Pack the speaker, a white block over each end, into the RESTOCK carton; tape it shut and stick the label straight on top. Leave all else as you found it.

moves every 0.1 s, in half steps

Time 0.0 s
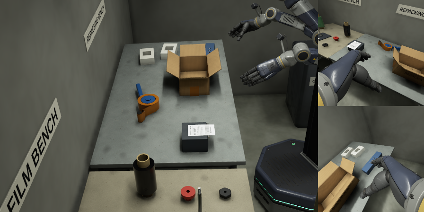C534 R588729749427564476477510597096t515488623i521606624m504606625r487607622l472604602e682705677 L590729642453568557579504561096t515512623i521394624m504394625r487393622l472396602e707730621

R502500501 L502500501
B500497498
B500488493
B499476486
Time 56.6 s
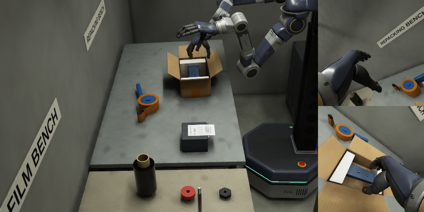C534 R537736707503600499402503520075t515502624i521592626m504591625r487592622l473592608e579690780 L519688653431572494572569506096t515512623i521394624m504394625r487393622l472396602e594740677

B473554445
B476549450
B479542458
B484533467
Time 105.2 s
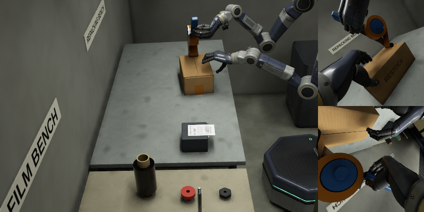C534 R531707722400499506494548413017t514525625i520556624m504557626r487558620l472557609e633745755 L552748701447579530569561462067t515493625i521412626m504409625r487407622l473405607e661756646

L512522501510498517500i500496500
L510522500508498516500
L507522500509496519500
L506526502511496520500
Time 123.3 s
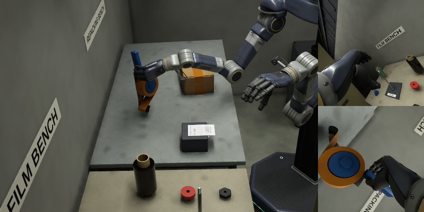C534 R461722650425519563440520423016t514528624i520560625m504558626r488555621l473554609e574741671 L566686522441572463563569535084t515503624i521404626m504404625r487403622l473404606e625738575

R508522513500502500500 L510496490500498500500
R505504503
hold
R503498500500500497500
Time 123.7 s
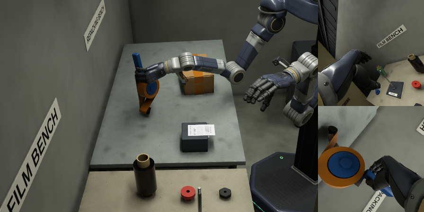C534 R461726652426519564439519423016t514528624i520560625m504558626r488555621l473554609e576743672 L567686519442572463563569536084t515503624i521404626m504404625r487403622l473404606e625737574

R503496500
hold
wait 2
L503498500
R503494500 L504498498
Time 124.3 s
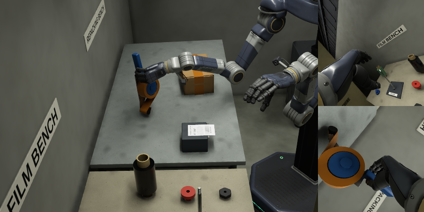C534 R461726652426520564439519423016t514528624i520560625m504558626r488555621l473554609e575743672 L567686519442572463563569536084t515503624i521404626m504404625r487403622l473404606e625737574

hold
Rt495534486m501490496r500494497
R503496500
hold
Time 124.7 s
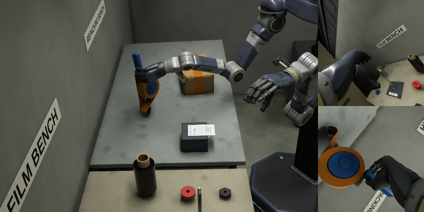C534 R461726652426520564439519423016t514528624i520560625m505558626r488555620l473554609e575743672 L567686519442572463563569536084t515503624i521404626m504404625r487403622l473404606e625737574

R501504498497504500500
R501520496493512500500
R500522500489516495500
R497510510483516486500
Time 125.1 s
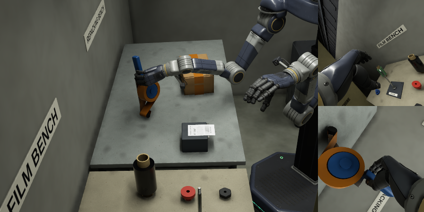C534 R461730652431525568434516427016t514527624i520560625m505558626r488555620l473554609e575742670 L567686519442572462563569536084t515503624i521404626m504404625r487403622l473404606e625737574

R496500519478514479500
R498500520476512478500
R498502523475514480500
R497508522475514480500
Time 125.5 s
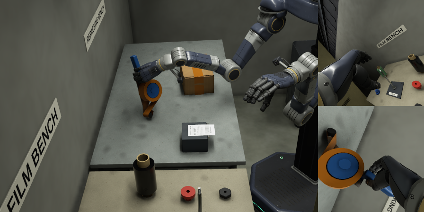C534 R460732657444546569428514432016t513527624i520559625m505557626r488555620l473554609e570737667 L567686519442572462563569536084t515503624i521404626m504404625r487403622l473404606e625737574

R495510521475514480500
R497514522474514482500
R495516524471514482500
R497522525471514482500i500480491m500491496r501496498
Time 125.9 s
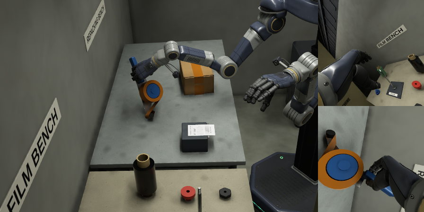C534 R459736661459566563423512437016t513527624i520559625m505557626r488554619l473554609e565731666 L567686519442572463563569536084t515503624i521404626m504404625r487403622l473404606e625737574

R497526522473512483500
R497528522473512483500
R495528524472514485500t497536485i498483492r500496498
R497532525472514485500t499536485i497485493l498500500
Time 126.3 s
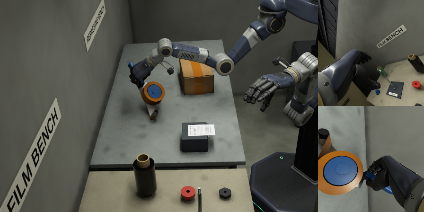C534 R458745667475584548418508444016t511526624i523557624m505557625r488556619l473555609e561728668 L567686519442572463563569536084t515503624i521404626m504404625r487403622l473404606e625737574

R498534523472514485500
R497536525470514486500
R495538524471514489500t501536485i499483492l499500500
R496542527471514489500
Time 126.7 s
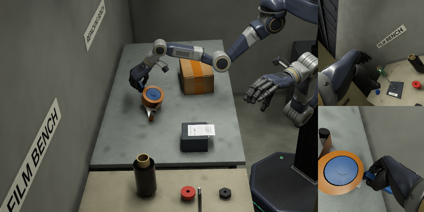C534 R457755671488595530413505451016t511526624i520557624m505557625r488556619l471555609e559725671 L567686519442572462563569536084t515503624i521404626m504404625r487403622l473404606e625737574

R496542527471514489500
R496544527470514491500
R499546526469514492500
R499546526469514492500t502537485r501496499l501500500
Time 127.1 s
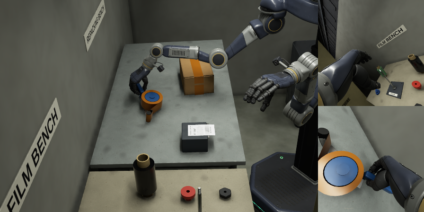C534 R456764676497599511409501458016t511526624i520557624m505557625r488556619l471555609e557723676 L567686519442572462563569536084t515503624i521404626m504404625r487403622l473404606e625737574

R498540523473512493500
R500530517479510495500
R502520511487506498500t501520495i500491497m500496499r500498499
Rt500499500i500499500m500499500r500499500l500499500
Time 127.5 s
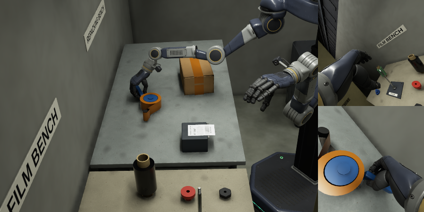C534 R455772679501600494406499465016t511526624i520557624m505557626r488557620l471556609e555721681 L567686519442572462563569536084t515503624i521404626m504404625r487403622l473404606e625737574

Rt500498500i500501500m500501500r500501500l500501500
Rt500497499i500502499m500503499r500502500l500502500
Rt500498499i500504499m500504499r500504500l499505500
Rt501495500i500509501m500510500r500509500l500509500
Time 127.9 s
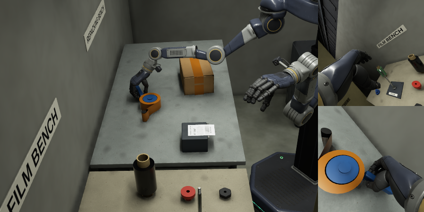C534 R455772679501600494406498465024t511522624i520561624m505561625r488560620l471560609e555721681 L567686519442572462563569536084t515503624i521404626m504404625r487403622l473404606e625737574

Rt502490500i500517501m500514500r500517501l500520500
Rt503491500i501515501m500515500r500515501l500518500
Rt503495500i501510500m500511500r500512501l500513500
Rt502499500l501506499
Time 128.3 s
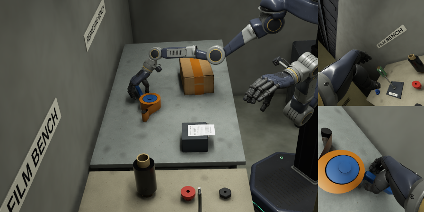C534 R455772679501600494406498465049t514513624i521577625m505577625r488576621l471579610e555721681 L567686519442572462563569536084t515503624i521404626m504404625r487403622l473404606e625737574

Ri500502500
hold
Rt500501500r500501500
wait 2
R503476500
R503454500
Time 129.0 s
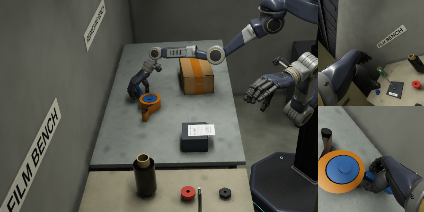C534 R455771679501600494406499465050t515514624i521579625m505579625r488580622l472581609e555721681 L567686519442572462563569536084t515503624i521404626m504404625r487403622l473404606e625737574

R504436498
R504432498
R503452500
hold
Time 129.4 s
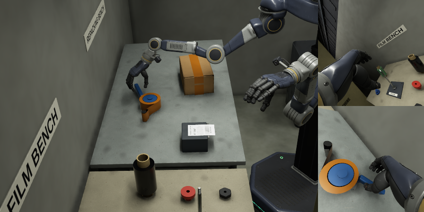C534 R455759679500600494406498465050t515514624i521579625m505579625r488580622l472581609e554719680 L567686519442572462563569536084t515503624i521404626m504404625r487403622l473404606e625737574

hold
hold
hold
hold
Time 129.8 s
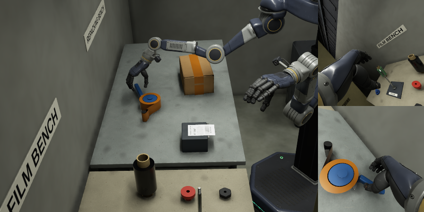C534 R456759679501600494406498465050t515514624i521579625m505579625r488580622l472581609e554719680 L567686519442572462563569536084t515503624i521404626m504404625r487403622l473404606e625737574

B496500497
B483501489
B469503480
B461504475
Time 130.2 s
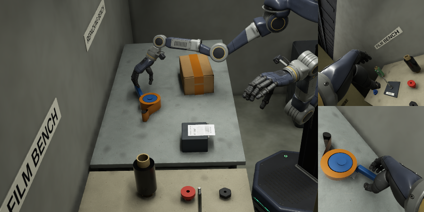C534 R464759691501600494405499469050t515514624i521579625m505579625r488580622l472581609e561719686 L569686527441573465564569534084t515503624i521404626m504404625r487403622l473404606e629737578

B465503477
B478501486
hold
hold
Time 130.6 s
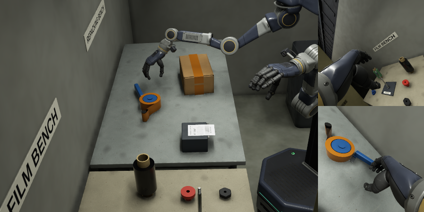C534 R475758703500600494404498472050t515514624i521579625m505579625r488580622l472581609e572719696 L574685535439572467565569531084t515503624i521404626m504404625r487403622l473404606e635737585

hold
hold
hold
hold
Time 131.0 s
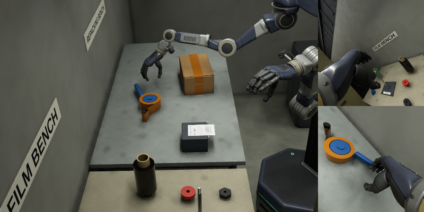C534 R473758702500600494404498472050t515514624i521579625m505579625r488580622l472581609e571719695 L573686534439572467565569531084t515503624i521404626m504404625r487403622l473404606e634737584

hold
hold
hold
hold
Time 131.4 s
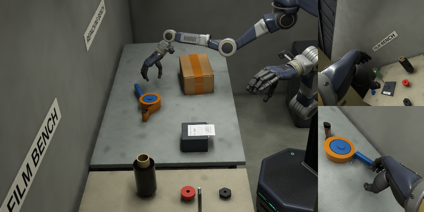C534 R473759702500600494404499472050t515514624i521579625m505579625r488580622l472581609e571719695 L572686534439572467565569531084t515503624i521404626m504404625r487403622l473404606e634737584

Rt500499501i500502501
Rt500494502i501508502m500505501r500494498l501499500
Rt500485501i502517501m500513501r501474487l503485498
Rt500478499i502518500m501521501r502463468l506463483
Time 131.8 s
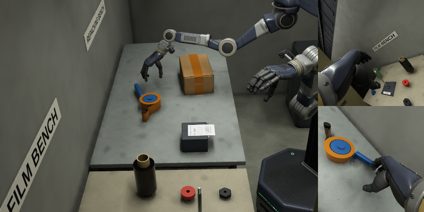C534 R473759702500600494404498472064t515507626i522588627m504585626r488570618l473577609e571719695 L573686534439572467565569531084t515503624i521404626m504404625r487403622l473404606e634737584

Rt500480497i502517497m502521499r502469454l506460462
Rm502514499r501488462l503476456
Rm501507499r501498478l501494472
Rl500501488
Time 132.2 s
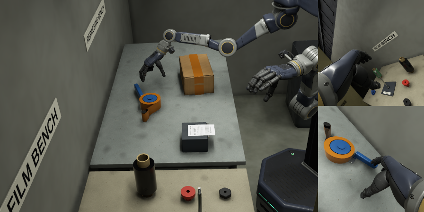C534 R473759702500600494404498472096t515488623i524605624m506606626r490540569l478538564e571719695 L573686534439572467565569531084t515503624i521404626m504404625r487403622l473404606e634737584

Ri500501500r500500498
Rr500500498l500501497
Rr500500499 Lt502499500i500499499
Lt523485502i501489497m500494501r500498500
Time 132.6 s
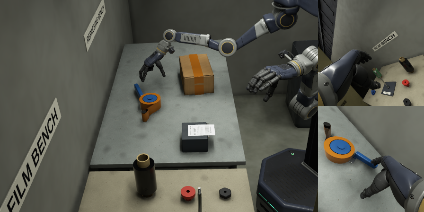C534 R473759702500600494404498472096t515488623i524606624m506606626r490540566l478539560e571719695 L573686534439572467565569531084t517502624i521403625m504403625r487403622l473404606e634737584

Lt550459492i503473489m500479499r499488498l498496498
Lt555433474i504465481m501463492r498477494l494487493
Lt529420456i504468478m501458483r496461481l490480486
Lt493432458i503481485m501467480r496465478l490478481
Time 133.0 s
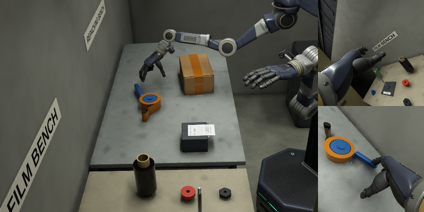C534 R473759702500600494404498472096t515488623i524606624m506606626r490540566l478539560e571719695 L573686534439572467565569531048t577425592i526364604m504360614r484370610l466389598e634737584

Lt480459474i502491492r498482488
Lt486484490i501495495m500492492r499492492l496492491
Lt492495498l498496495
Lt495498500m500498498l499497496
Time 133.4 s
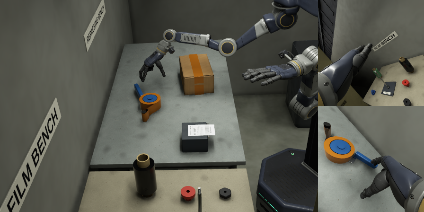C534 R473759702500600494404498472096t515488623i524606624m506606626r490540566l478539560e571719695 L573686534439572467565569531031t559398575i527357598m505348603r483357598l461381590e634737584

R505496493t500510501i500492501m500495499 L504498498
R511486478498496506500t500517501i500485501m500488499 L503492495t499499499
R517478458497490510500t500516501i500486501m500488500 L503490492500498500500
R525480437496482517500t500513500i500489500m500487500 L505498489
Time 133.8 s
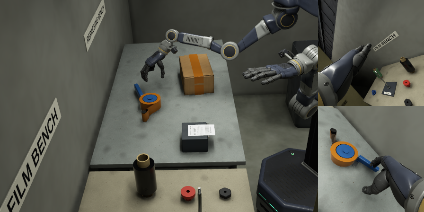C534 R475757697496600493405494469077t515503624i524592625m506596625r490540566l478539560e574723692 L573685533440572467565569532030t556396575i527357597m505347602r483356597l461380589e633736584

R533488423492478521500t500514500i500488500m500487500 L506512485500496503500
R540498413490476525500t500513500i500489500m500488500 L506522482500496503500
R544500406490476525500t500512500i500489500m500488500 L506524485499496502500
R547500403488476524500t500510500i500488500m500488500 L506524485499496502500
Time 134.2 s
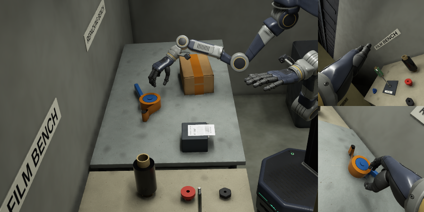C534 R483755676479596483416473453044t515519624i524577626m506579625r490540566l478539560e584735683 L573689530440571464563570533030t556396575i527357597m505347602r483356597l461380589e636739584

R548500404487476522500t500509500i500489500m500488500 L504524483500496503500
R551502407485476521500t500502500i500494500m500495500 L504526483500496503500
R555502409485476521500t500502500i500497500m500495500 L505524486499496502500
R556502410485478518500t501501500i500497500m500499500 L505524486500496500500
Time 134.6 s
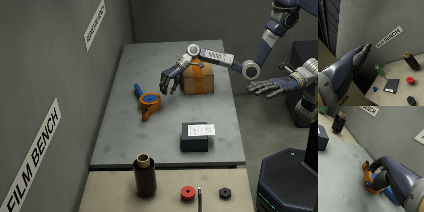C534 R494755655468589469431455443029t515524624i524568626m506569625r490540566l478539560e597745678 L574695526440571463561571535030t556396575i527357597m505347602r483356597l461380589e641743586

R558502411485478518500t501510498i500494499m500495499r500500498l501500498 L505522486502496501500
R561504413483478517500t501503499i500498499m500498499r500500499l501500500 L505522486500496503500
R564504416483478517500t501509498i500496499m500495499r500500498l500500499e552522493 L505522486499496502500
R566502417483478517500t499496501i500503500m500501501r500500501l500500501 L505522486499496502500
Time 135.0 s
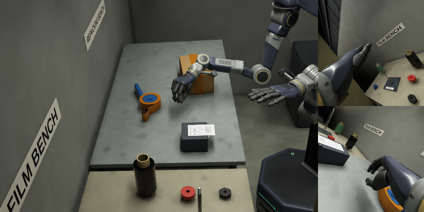C534 R507756635463580453448440439017t516532623i524563625m506565624r490540565l479539559e610751677 L575700523440570461559571537030t556396575i527357597m505347602r483356597l461380589e644746587

R567502420481478516500m500501501 L505522486499496502500
R570504422481478513500 L504522488
R572504423481478513500 L504522488500496500500
R575502426481478513500 L504522488500496503500
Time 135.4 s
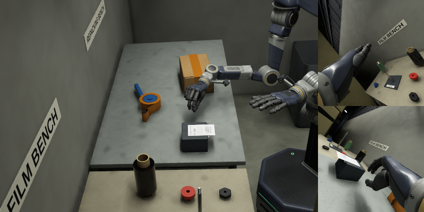C534 R523756617464568436465427441025t515527624i524567625m506567625r490540566l479539559e620755679 L575705520441570459558572539030t556396575i527357597m505347602r483356597l461380589e648748589

R574504430479478512500 L504522488500496503500
R569506436480480511500 L505524489
R564510445481482509500 L504528491500498500500
R552518458485486507500 L503532492499498502500
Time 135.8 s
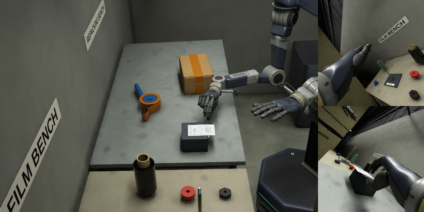C534 R538758603469556423479417448025t515527624i524567625m506567625r490540566l479539559e627757682 L576711517441569458556572540030t556396575i527357597m505347602r483356597l461380589e652750590

R536522474492490504500 L503530495
R518514488496496502500 L503518500
R505502496497498500500
L502498501
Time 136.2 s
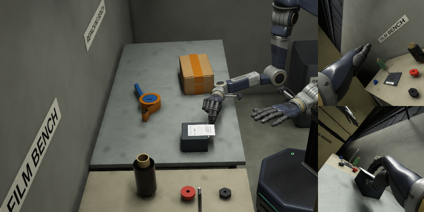C534 R541761601471553420482415450025t515527624i524567625m506567625r490540566l479539559e629757682 L576714516441568458556573540030t556396575i527357597m505347602r483356597l461380589e655752591

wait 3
L500498503
R500500503
hold
hold
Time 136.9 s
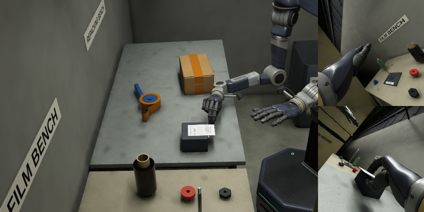C534 R541761601471553420482415450025t515527624i524567625m506567625r490540566l479539559e629757682 L576714516441568458556573540030t556396575i527357597m505347602r483356597l461380589e655752591

R501498498
R497498480
R491498461
R487498456
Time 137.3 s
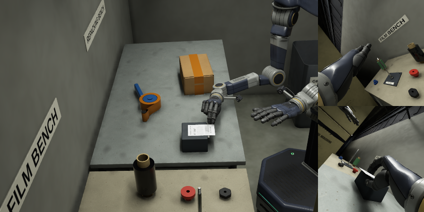C534 R539760595471553420482415450025t515527624i524567625m506567625r490540566l479539559e627756680 L576714516441568458556573540030t556396575i527357597m505347602r483356597l461380589e655752591

R488498462
R493498475
R496498488
hold
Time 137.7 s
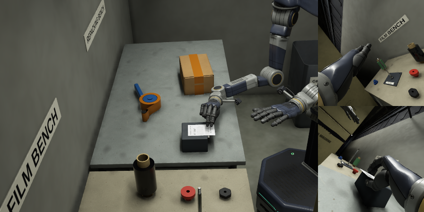C534 R537760590471553420482415450025t515527624i524567625m506567625r490540566l479539559e624755676 L576714516441568458556573540030t556396575i527357597m505347602r483356597l461380589e655752591

hold
Rt500504500i500497500m500496500
Rt500505500m500495500
Ri500497500m500495500
Rt500504500i500496500m500495500
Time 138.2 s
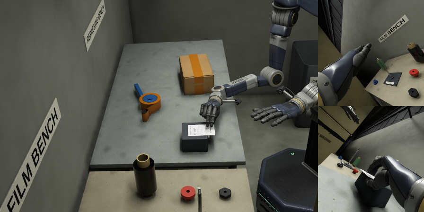C534 R537760590471553420482415450018t515531624i524564625m506562625r490540566l479539559e624755676 L576714516441569458556573540030t556396575i527357597m505347602r483356597l461380589e655752591

Rt500503500m500495500
Rt500503500i500496500m500495500
Rt500504500i500496500m500495500
Rt500504500i500496500m500495500
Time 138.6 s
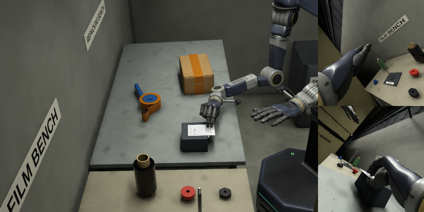C534 R537760590471553420482415450008t515535624i524560625m506556625r490540566l479539559e624755676 L576714516441568458556573540030t556396575i527357597m505347602r483356597l461380589e655752591

Rt500504500i500496500m500495500
Rt500504500i500496500m500499500
Rt500501500i500496500
Rt500499500i500496500m500500499
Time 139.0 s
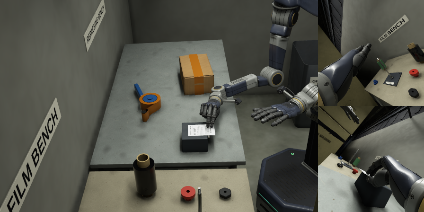C534 R537760591471553420482415450002t515538624i524555625m506555626r490540566l479539559e624755676 L576714517441568458556573540030t556396575i527357597m505347602r483356597l461380589e655752591

Rt500501500i500497500m500498499
Rt500506498i499499499m500496498
Rt501511496i499497498m499494497r500500497l500500497
Rt501513496i499496498m499492497
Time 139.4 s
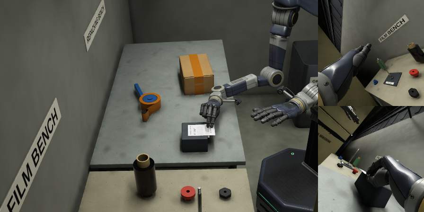C534 R537760590471553420482415450000t515539624i523553625m507554625r490540566l479539559e624755676 L576714516441568458556573540030t556396575i527357597m505347602r483356597l461380589e655752591

Rt501510497i499495498m499492497r500500497l501500497
Rr500500497l501501498
Rr500500497l501501498
Rr500500497l500500498
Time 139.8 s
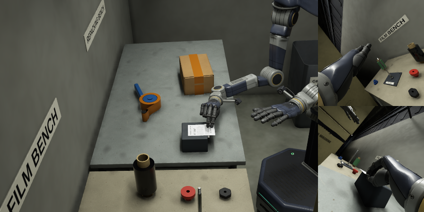C534 R537760590471553420482415450000t515541624i523553625m506554626r490540562l479540556e624755676 L576714516441568458556573540030t556396575i527357597m505347602r483356597l461380589e655752591

Rm499492496r500500497l500500498
hold
Rr500501498l500501498
hold
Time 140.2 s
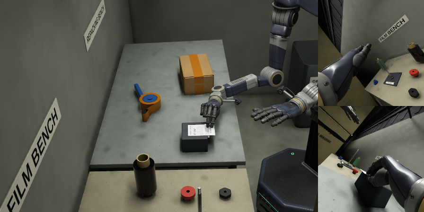C534 R537760590471553420482415450000t515541624i523553625m506554626r490540558l479541553e624755676 L576714516441568458556573540030t556396575i527357597m505347602r483356597l461380589e655752591

R500488503
R500472503m500492496r499501499l500501499
R500450503
R500434503t501512496
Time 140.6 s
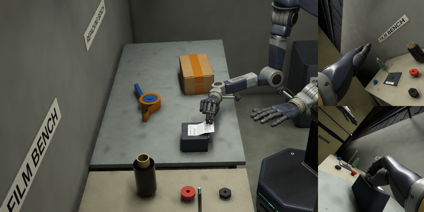C534 R537753590471553420482415450000t515540624i523551624m506551624r490541557l478542551e623755676 L575715516441569458556573540030t556396575i527357597m505347602r483356597l461380589e655752591

R505454503r500501499l500500499
R503482502
Ri499495499r500502499
Rm500495498
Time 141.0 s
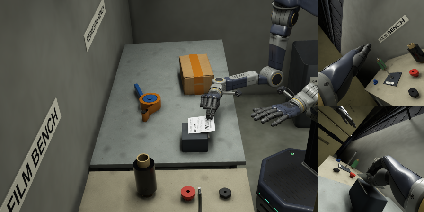C534 R537749591471553420482415450000t515540624i523552625m506551624r490542556l478542551e623755676 L576714516441568458556573540030t556396575i527357597m505347602r483356597l461380589e655752591

hold
hold
R502496501 L502494501
R502488501e500488493 L502488501e493488503
